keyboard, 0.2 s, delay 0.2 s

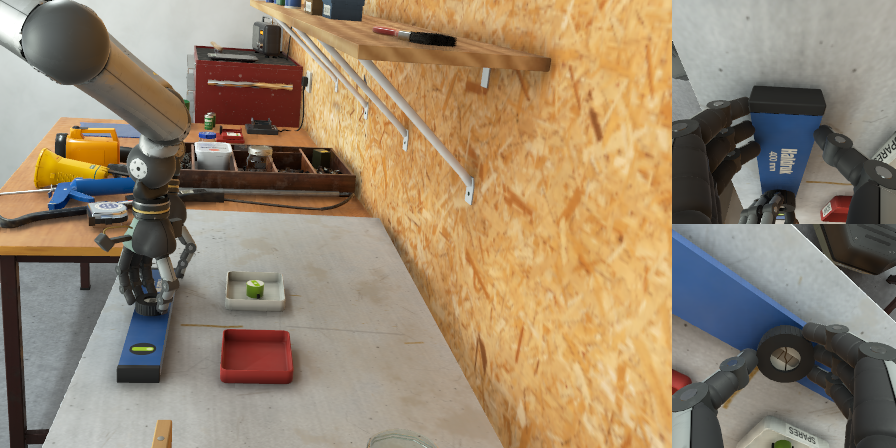R -273 531 1176, 0 100 1, -74 0 68, 48, tips 0 -33 145, 23 25 145, 0 33 147, -23 28 146. L -295 549 1348, 4 96 -29, 99 0 11, 54, tips 0 37 145, 23 -36 147, 0 -34 147, -23 -29 146. Base. Camera 1320, 2 30 95, 100 -8 0

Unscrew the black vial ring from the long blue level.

R> w1 q24 x15 L> x15
